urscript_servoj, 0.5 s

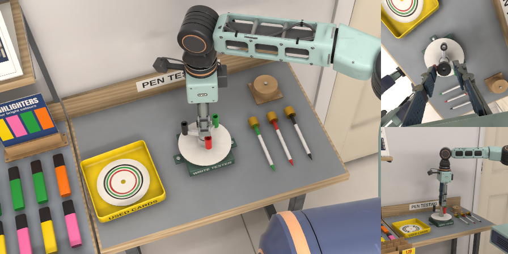R joints 27 69 86 90 -69 86 -17, 543 168 136, 0 1 -100, 98 -20 0, 42. Torso joints 310. Base. Camera -150 302 1159, 55 -8 -83, -23 -97 -6
servoj([0.4767, 1.2111, 1.4961, 1.5726, -1.2100, 1.4943, -0.3031])
rq_move(178)
set_torso([0.310])
set_base([0.000, 0.000, 0.0000])

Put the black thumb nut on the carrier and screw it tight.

servoj([0.4799, 1.2970, 1.5843, 1.5743, -1.2983, 1.5750, -1.3252])
